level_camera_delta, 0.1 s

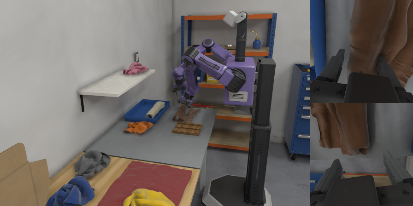R 202 645 2006, 20 98 -6, -94 21 29, 88. L 168 689 1826, -40 91 13, 87 42 -26, 69. Base. Camera 732, -1 32 95, 100 3 0

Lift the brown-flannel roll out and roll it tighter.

R500500500 L496508501500500500497 B500500500
